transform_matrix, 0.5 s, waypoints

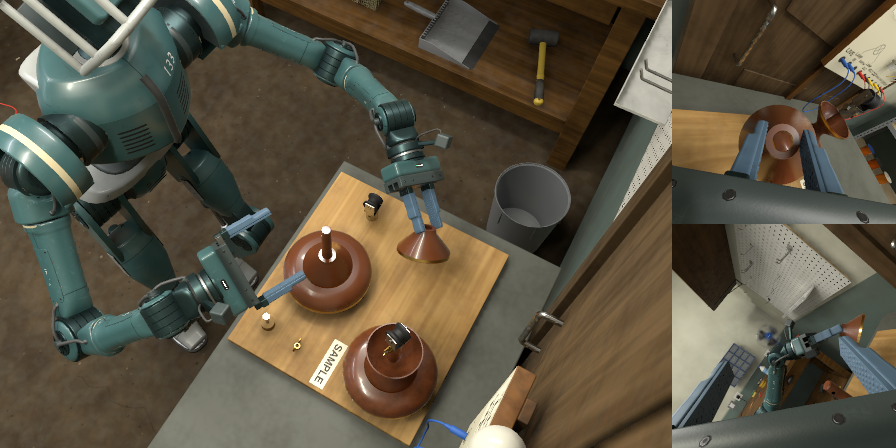R 501 -108 347, 39 92 8, 72 -25 -65, 110. L 650 127 216, 74 -57 -35, -39 -79 46, 34. Camera 856 -452 1365, -27 37 -89, 82 57 0
right matrix: 0.577 0.716 0.393 0.501 -0.310 -0.254 0.916 -0.108 0.756 -0.651 0.075 0.347; gripper: 0.110
left matrix: 0.546 -0.394 0.739 0.650 0.201 -0.795 -0.573 0.127 0.813 0.462 -0.355 0.216; gripper: 0.034

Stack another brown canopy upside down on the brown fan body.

right matrix: 0.834 0.477 0.278 0.573 -0.364 0.097 0.926 -0.065 0.415 -0.873 0.254 0.340
left matrix: 0.375 -0.589 0.716 0.582 0.512 -0.513 -0.689 0.097 0.773 0.625 0.109 0.296; gripper: 0.026
